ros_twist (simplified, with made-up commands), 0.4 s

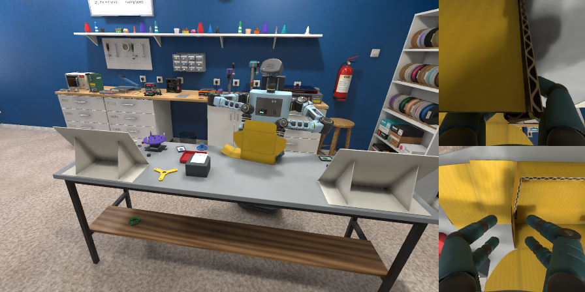R 507 -111 86, 35 -1 -94, 4 100 0, 39, tips 19 -28 131, 19 28 131, -19 28 131, -19 -28 131. L 541 103 29, 56 -4 -83, 6 100 0, 4, tips 18 12 129, 19 -8 129, -19 -8 128, -19 11 130. Base. Camera 1760 104 637, -87 -26 -42, -30 96 2

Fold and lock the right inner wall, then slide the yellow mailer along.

right_twist: {linear: {x: -0.002, y: -0.066, z: 0.066}, angular: {x: 0.71, y: 0.45, z: 0.06}}
right_gripper: {position: 0.051}
right_thumb: {thumb_x: 0.000, thumb_y: -0.012, thumb_z: 0.001}
right_index: {index_x: 0.000, index_y: 0.013, index_z: 0.000}
right_middle: {middle_x: 0.000, middle_y: 0.013, middle_z: 0.000}
right_ring: {ring_x: 0.000, ring_y: -0.012, ring_z: 0.000}
left_twist: {linear: {x: 0.000, y: 0.001, z: 0.000}, angular: {x: 0.00, y: 0.00, z: 0.00}}
left_gripper: {position: 0.000}
left_thumb: {thumb_x: 0.000, thumb_y: 0.000, thumb_z: 0.000}
left_index: {index_x: 0.000, index_y: 0.003, index_z: -0.002}
left_middle: {middle_x: 0.000, middle_y: 0.000, middle_z: 0.000}
left_ring: {ring_x: 0.000, ring_y: 0.000, ring_z: 0.000}
cmd_vel: {linear: {x: 0.000, y: 0.000}, angular: {z: 0.000}}
